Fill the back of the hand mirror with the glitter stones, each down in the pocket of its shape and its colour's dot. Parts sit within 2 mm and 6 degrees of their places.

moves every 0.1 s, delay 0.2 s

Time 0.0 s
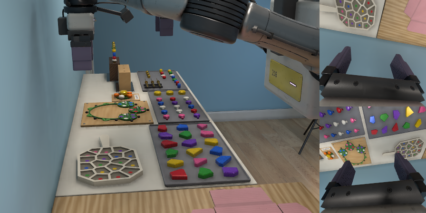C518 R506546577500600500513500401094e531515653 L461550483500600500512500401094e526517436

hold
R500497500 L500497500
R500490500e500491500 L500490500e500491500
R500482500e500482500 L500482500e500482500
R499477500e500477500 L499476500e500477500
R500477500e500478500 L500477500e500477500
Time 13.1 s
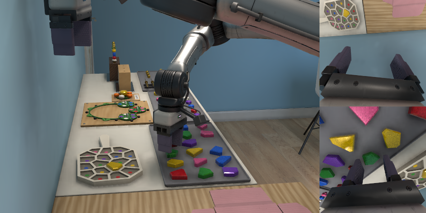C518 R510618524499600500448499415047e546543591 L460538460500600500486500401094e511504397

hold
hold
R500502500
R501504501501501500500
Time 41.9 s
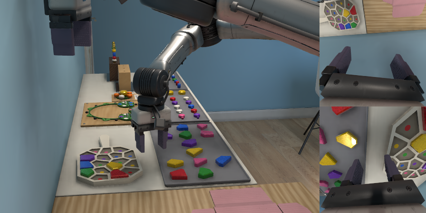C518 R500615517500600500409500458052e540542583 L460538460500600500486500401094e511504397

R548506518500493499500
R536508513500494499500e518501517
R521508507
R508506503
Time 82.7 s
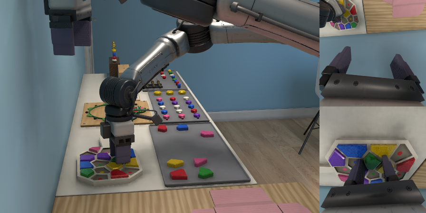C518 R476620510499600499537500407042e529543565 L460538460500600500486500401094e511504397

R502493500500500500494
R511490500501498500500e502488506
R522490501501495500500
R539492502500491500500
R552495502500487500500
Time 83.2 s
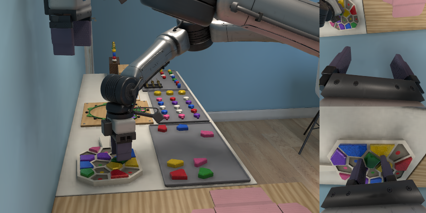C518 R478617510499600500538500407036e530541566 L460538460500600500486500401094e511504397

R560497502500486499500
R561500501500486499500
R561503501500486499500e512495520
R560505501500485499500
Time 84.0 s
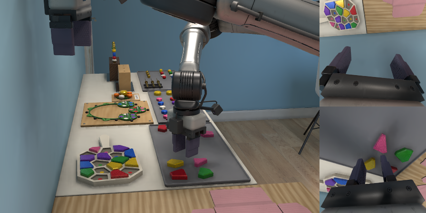C518 R522616511499600500568500427036e539536583 L460538460500600500486500401094e511504397

R501505500
hold
R500501500
hold
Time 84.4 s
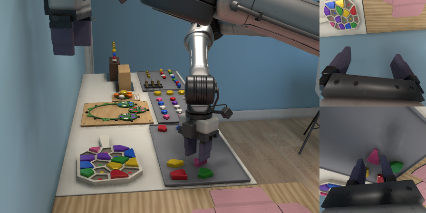C518 R528619511499600500571500430036e540538584 L460538460500600500486500401094e511504397

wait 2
R501505501
R501509502
R501508501
R500504500500500500487
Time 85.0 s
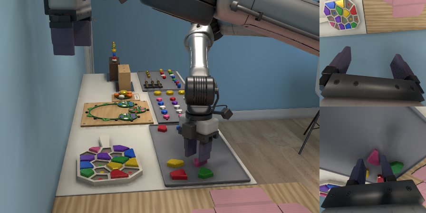C518 R528619511499600500571500430036e540539584 L460538460500600500486500401094e511504397

R499501500500501500500
hold
R500500500
hold
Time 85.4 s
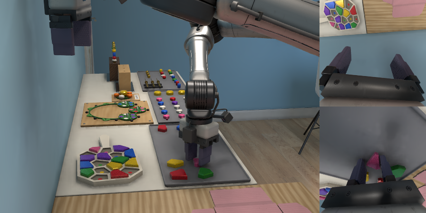C518 R528622511499600500571500430030e540540584 L460538460500600500486500401094e511504397

R500500500500500500492
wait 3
R500493500
R498487500
R489483502500503500500
R478482503500506500500
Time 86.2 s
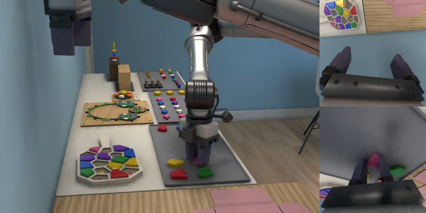C518 R528622511500600500571500429029e540540584 L460538460500600500486500401094e511504397

R462484505500510500500e498487497
R449489507500513500500e495490493
R441494509500514500500
R440498509500514500500
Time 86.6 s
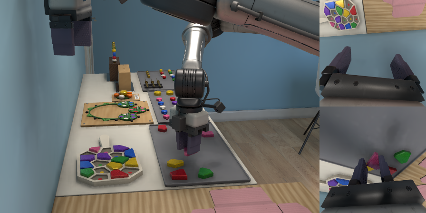C518 R519614513500600500565500424029e540535584 L460538460500600500486500401094e511504397

R440500509500515500500
R440500508500515501500
R440500508500515501500
R440501508501515501500
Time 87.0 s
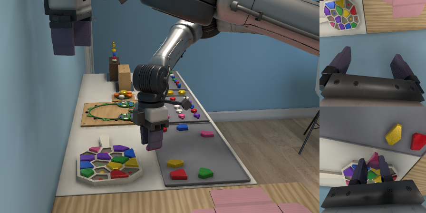C518 R494613517500600500547499412029e537535579 L460538460500600500486500401094e511504397

R440503509501515500500
R442505508500514500500
R451507507500512501500
R462508505501509501500
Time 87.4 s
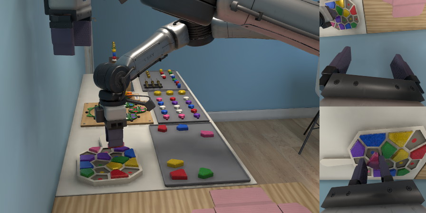C518 R469613520500600500527500404029e530540567 L460538460500600500486500401094e511504397

R478508503501505501500
R491507501500502501500
R499505501
R500503500
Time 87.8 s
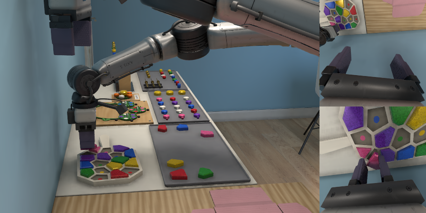C518 R452615523500600500513500401029e525546552 L460538460500600500486500401094e511504397

hold
R500501499
hold
hold
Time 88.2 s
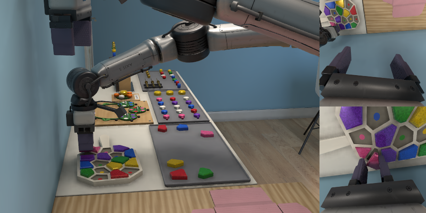C518 R452617523500600500513500401029e525548552 L460538460500600500486500401094e511504397

hold
R501503501
R501505501499500500500
R501506501
R501505500
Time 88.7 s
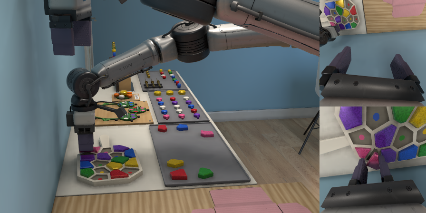C518 R452617523500600500513500401029e525548552 L460538460500600500486500401094e511504397

R500504500
R500503500500500500510
R500502500500500500505
hold
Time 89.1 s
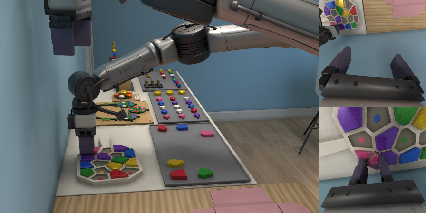C518 R452620523500600499513499401029e525549552 L460538460500600500486500401094e511504397

hold
hold
hold
hold
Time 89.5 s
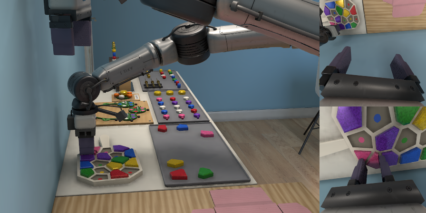C518 R452620523500600499513499401034e525549552 L460538460500600500486500401094e511504397

hold
R501497500
R503494500500500500507
R512490497500498500500
R525490494500494500500e506482527
R543491491500491500500
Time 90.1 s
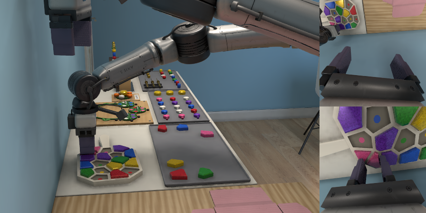C518 R453619523500600499513499401034e525548553 L460538460500600500486500401094e511504397

R557494488500488500500
R566497485500486500500
R569499484500485499500
R571502484500485499500
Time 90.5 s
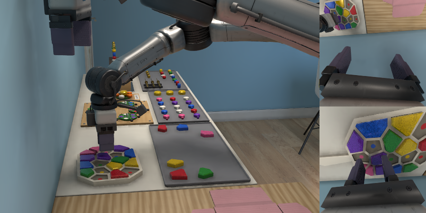C518 R469615519499600499525500403041e530540567 L460538460500600500486500401094e511504397

R571504484500485499500e509491517
R562506486500487499500
R549507488500490499500
R530507492500493499500
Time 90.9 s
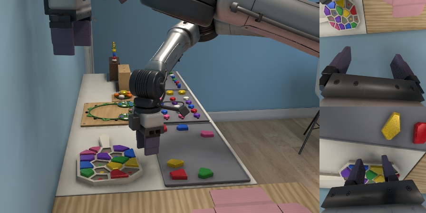C518 R498616513499600500545500411041e536536578 L460538460500600500486500401094e511504397

R513506497
R503505500
R500503500
hold
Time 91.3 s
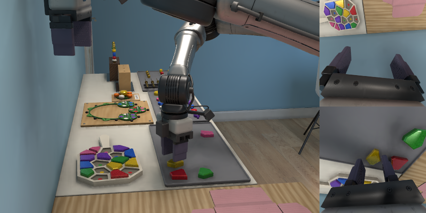C518 R512618509500600500554500416041e536537579 L461538460500600500486500401094e511504397

hold
hold
R500505500
R501510501500499500500
R501509501
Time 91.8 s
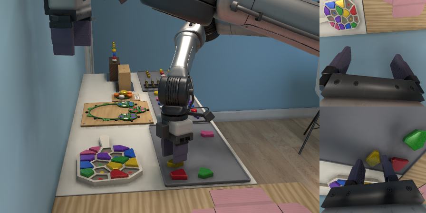C518 R512619509500600500554500416041e536537579 L460538460500600500486500401094e511504397

R500505500500500500486
R500502500500500500500
R500500500500499500500
hold
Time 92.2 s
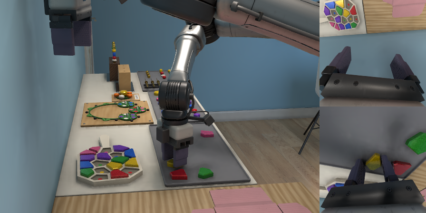C518 R512622509500600500555500416041e536539579 L460538460500600500486500401094e511504397

hold
hold
hold
R500500500500500500492
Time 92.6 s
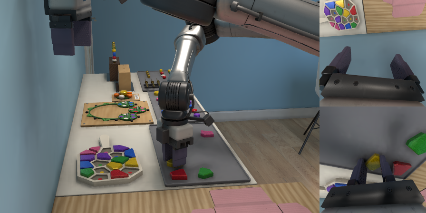C518 R512622510500600500555500417033e536539579 L460538460500600500486500401094e511504397

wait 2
R500494499
R498487499
R490482498500504500500
R480482495500508500500
R465485490500513500500
R453489487500518500500
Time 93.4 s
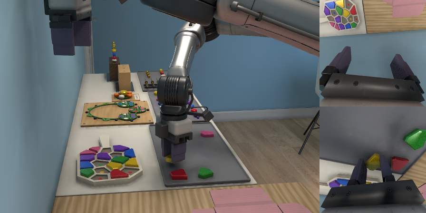C518 R511618509500600500553500415033e536537579 L460538460500600500486500401094e511504397

R446494485500520500500
R445499485500521501500e483505465
R445502485500521501500
R447504486500520501500
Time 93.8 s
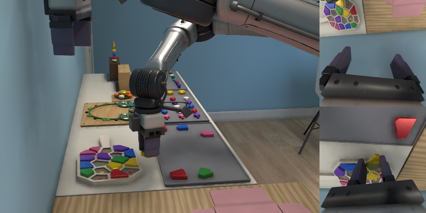C518 R493613504501600500532499405033e531536570 L460538460500600500486500401094e511504397

R455506488500517501500
R466507490500513501500
R481508495501508501500
R492507498
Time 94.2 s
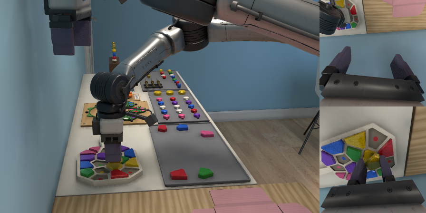C518 R473614499501600499507499400033e525541554 L460538460500600500486500401094e511504397

R498505501
R500503501
hold
hold
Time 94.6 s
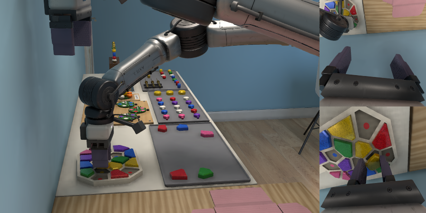C518 R466617497500600500497500400033e524544548 L460538460500600500486500401094e511504397

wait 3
R500503500500500499500
R499505500
R499506499500500499500
R500504500
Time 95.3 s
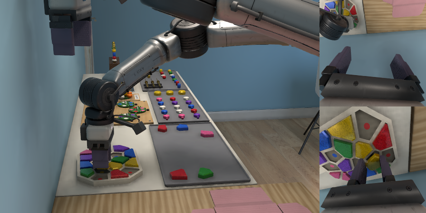C518 R466617497500600500497500400033e524544548 L460538460500600500486500401094e511504397

R500503500
R500502501500500500510
R500502500500500500505
hold
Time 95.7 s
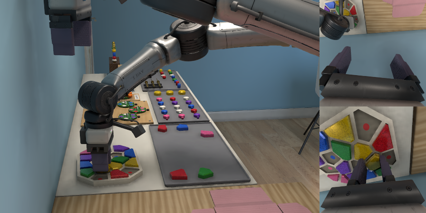C518 R466620497501600500497500400033e524546547 L460538460500600500486500401094e511504397

hold
hold
hold
hold
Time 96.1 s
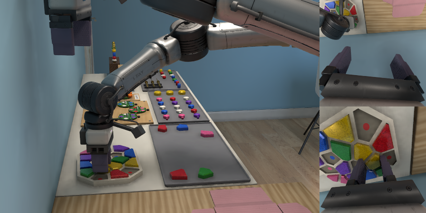C518 R466620497501600500497500400038e524546547 L460538460500600500486500401094e511504397

hold
R500497500
R502493500500500500509
R510490499
R521490498
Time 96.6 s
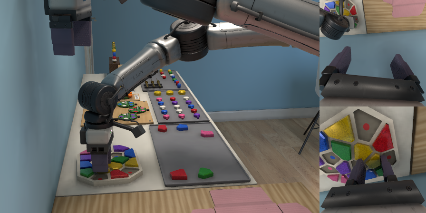C518 R466620497501600500497500400038e524546547 L460538460500600500486500401094e511504397

R537492497
R550495497
R557497497e508484526
R559500496
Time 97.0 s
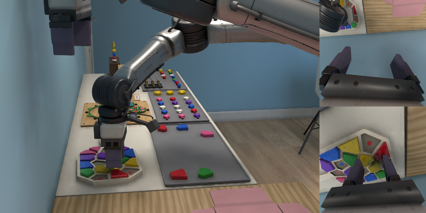C518 R477615496500600500497500400047e525541554 L460538460500600500486500401094e511504397

R558502495500500500500
R557505495
R549506496
R537507497500500500500
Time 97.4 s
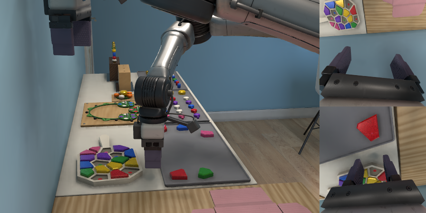C518 R499615494500600500497500400047e528536563 L460538460500600500486500401094e511503397

R521507498
R508506499
R501505500
hold
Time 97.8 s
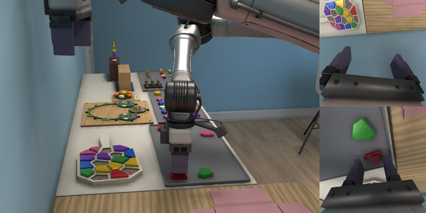C518 R515618493499600500497500400047e529537566 L460538460500600500486500401094e511503397

R500501500
hold
hold
R500505501
R501509501
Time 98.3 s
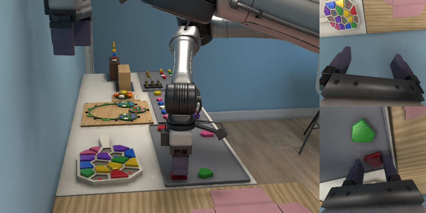C518 R515619493500600500497500400047e529538566 L460538460500600500486500401094e511503397

R501508501
R500504500500500500486
hold
R500501500500499500500
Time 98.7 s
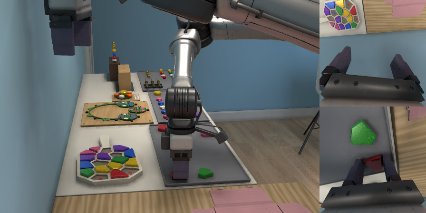C518 R516622493500600500497500400047e529540566 L460538460500600500486500401094e511503397

hold
hold
hold
hold
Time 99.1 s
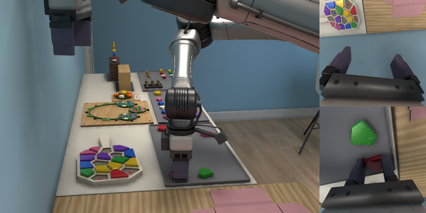C518 R515622493500600500498500400040e529540565 L460538460500600500486500401094e511503397

R500500499500500500492
hold
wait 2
R500493500
R498486501500502500500
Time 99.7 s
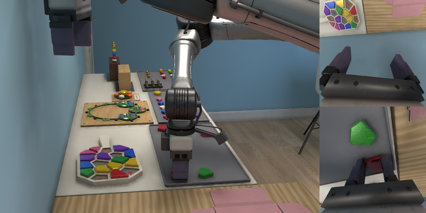C518 R515622493500600500498500400039e529540565 L460538460500600500486500401094e511503397

R487482502500509500500
R473483503500519500500
R453487504500533500500
R440493505500543500500
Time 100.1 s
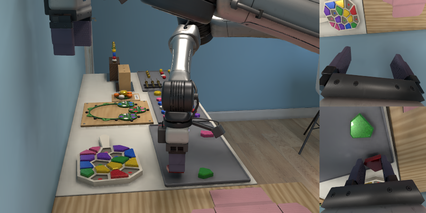C518 R512617494500600500489500401039e529538566 L460538460500600500486500401094e511503397

R443500505500541501500
R455505503500532501500
R474507502500519501500
R490507501500508500500
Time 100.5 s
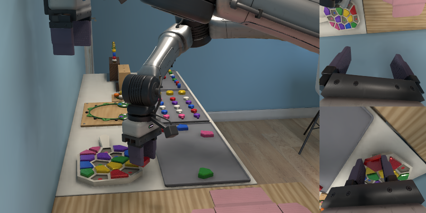C518 R490615496500600500438500421039e528539563 L460538460500600500486500401094e511503397

R498505500
R500503500
hold
R500501500
